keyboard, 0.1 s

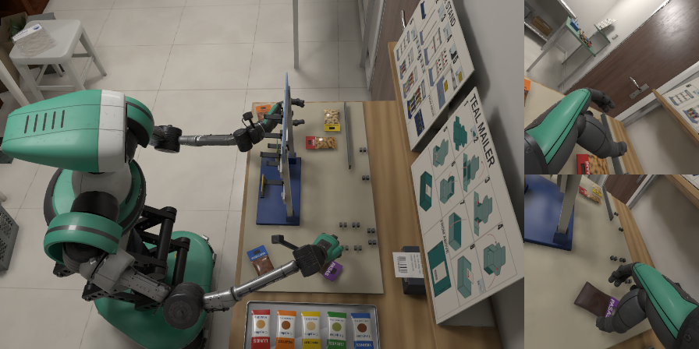R 81 1213 549, 0 100 1, 57 -1 82, 67, tips 15 5 124, 24 88 125, 6 88 125, -10 41 66, -21 39 59. L 47 1139 1053, 100 0 -4, -4 2 -100, 65, tips 15 -6 124, 24 -86 125, 6 -87 125, -10 -41 66, -21 -39 59. Base. Camera 2079, -6 82 57, 100 7 0

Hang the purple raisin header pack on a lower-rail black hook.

R> f12 s1 L> x1
